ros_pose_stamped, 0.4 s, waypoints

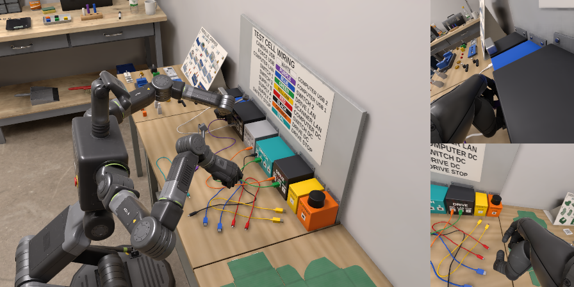R 417 -318 242, 13 22 -97, 87 -50 0, 8, tips 18 30 107, 18 64 108, 7 43 74, -10 41 66, -22 39 60. L 679 313 39, 26 7 -96, 3 -100 -6, 3, tips 10 -35 106, 19 -60 109, 6 -45 63, -10 -43 56, -22 -42 51. Base. Camera 17 -1301 1183, 28 76 -59, 94 -34 0
right_pose: {position: {x: 0.4170, y: -0.3182, z: 0.2418}, orientation: {x: -0.858, y: -0.496, z: -0.113, w: 0.063}}
right_gripper: {position: 0.0084}
right_thumb: {thumb_x: 0.0177, thumb_y: 0.0299, thumb_z: 0.1067}
right_index: {index_x: 0.0176, index_y: 0.0637, index_z: 0.1077}
right_middle: {middle_x: 0.0065, middle_y: 0.0430, middle_z: 0.0744}
right_ring: {ring_x: -0.0099, ring_y: 0.0406, ring_z: 0.0657}
right_little: {little_x: -0.0217, little_y: 0.0394, little_z: 0.0595}
left_pose: {position: {x: 0.6793, y: 0.3131, z: 0.0391}, orientation: {x: -0.991, y: -0.010, z: -0.129, w: 0.033}}
left_gripper: {position: 0.0026}
left_thumb: {thumb_x: 0.0103, thumb_y: -0.0346, thumb_z: 0.1060}
left_index: {index_x: 0.0186, index_y: -0.0598, index_z: 0.1090}
left_middle: {middle_x: 0.0065, middle_y: -0.0446, middle_z: 0.0626}
left_ring: {ring_x: -0.0104, ring_y: -0.0430, ring_z: 0.0558}
left_little: {little_x: -0.0219, little_y: -0.0416, little_z: 0.0513}
base: {forward: 0.0000, left: 0.0000, turn_left: 0.000}

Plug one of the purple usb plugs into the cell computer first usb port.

right_pose: {position: {x: 0.4183, y: -0.3181, z: 0.2414}, orientation: {x: -0.859, y: -0.496, z: -0.113, w: 0.064}}
right_index: {index_x: 0.0176, index_y: 0.0636, index_z: 0.1077}
right_middle: {middle_x: 0.0065, middle_y: 0.0431, middle_z: 0.0746}
right_ring: {ring_x: -0.0100, ring_y: 0.0402, ring_z: 0.0653}
right_little: {little_x: -0.0213, little_y: 0.0394, little_z: 0.0590}
left_pose: {position: {x: 0.6821, y: 0.3122, z: 0.0378}, orientation: {x: -0.991, y: -0.009, z: -0.131, w: 0.033}}
left_gripper: {position: 0.0000}
left_thumb: {thumb_x: 0.0194, thumb_y: -0.0538, thumb_z: 0.0939}
left_index: {index_x: 0.0234, index_y: -0.0369, index_z: 0.0923}
left_middle: {middle_x: 0.0065, middle_y: -0.0446, middle_z: 0.0625}
left_ring: {ring_x: -0.0107, ring_y: -0.0434, ring_z: 0.0555}
left_little: {little_x: -0.0212, little_y: -0.0407, little_z: 0.0521}
base: {forward: 0.0000, left: 0.0002, turn_left: 0.000}
